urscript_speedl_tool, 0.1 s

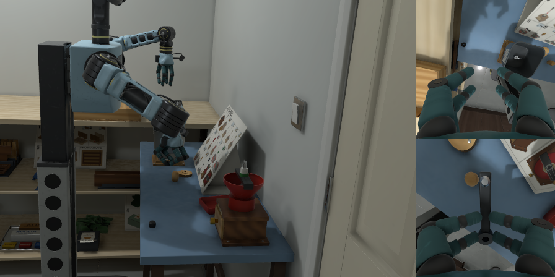R -107 563 1626, 1 100 1, 82 0 -58, 8, tips 19 -12 108, 19 12 108, -19 17 108, -19 -18 109. L -183 317 2098, 0 100 0, 37 0 -93, 37, tips 19 27 131, 19 -27 131, -19 -26 131, -19 26 131. Base. Camera 653, 2 27 96, 100 -6 0

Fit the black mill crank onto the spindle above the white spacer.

speedl(in_tool([-0.073, 0.180, -0.091, -0.01, 0.00, 1.25]), a=5) # right
rq_move(255) # right
set_thumb([0.000, 0.000, 0.000]) # right
set_index([0.000, 0.000, 0.000]) # right
set_middle([0.000, 0.000, 0.000]) # right
set_ring([0.000, 0.000, 0.000]) # right
speedl(in_tool([0.000, 0.000, 0.000, 0.00, 0.00, 0.00]), a=5) # left
rq_move(170) # left
set_thumb([0.000, 0.000, 0.000]) # left
set_index([0.000, 0.000, 0.000]) # left
set_middle([0.000, 0.000, 0.000]) # left
set_ring([0.000, 0.000, 0.000]) # left
set_base([0.000, 0.000, 0.00])
